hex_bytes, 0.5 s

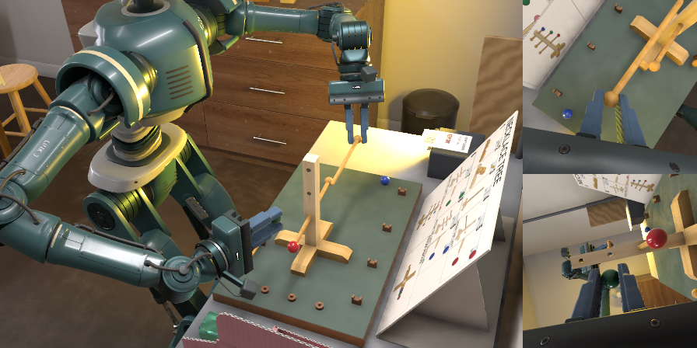R -18 673 795, 75 1 67, -1 100 -1, 21. L 162 662 1037, 1 90 -43, -100 2 3, 16. Base. Camera 853, -4 58 81, 100 6 0

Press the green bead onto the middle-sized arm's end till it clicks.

800800800800800800FFF7D99977CE8108167C6FFF800800800
